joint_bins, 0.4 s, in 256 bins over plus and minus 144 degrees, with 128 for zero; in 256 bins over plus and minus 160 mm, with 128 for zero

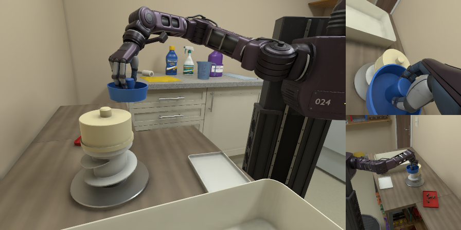R joints 64 134 -68 99 120 -55 -21, 199 -580 1043, 0 0 -100, 97 -26 0, 27, tips 13 19 104, 20 58 105, 5 58 105, -8 34 49, -18 34 44. Torso joints 608. Base. Camera 680 -365 1139, -93 -16 -34, -18 98 4

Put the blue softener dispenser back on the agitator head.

116 118 140 121 125 128 135 38 128 128 128 128 128 128 128 128 128 128 128 128 128 128 128 127 128 128 128
